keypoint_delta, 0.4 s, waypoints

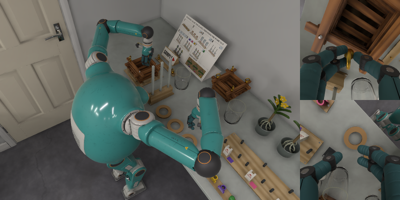R 245 972 619, 0 100 -1, -97 0 23, 25, tips 0 -22 146, 12 21 147, -12 20 146. L -7 1029 1148, 0 100 0, 52 0 85, 6, tips 0 14 145, 12 -12 147, -12 -7 146. Base. Camera 1178, 1 78 63, 100 -1 0

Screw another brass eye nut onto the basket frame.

R500500500496500501504500499t500501500i500500500m500500500 L480498475486501497515501502t500494498i500507497m500502499
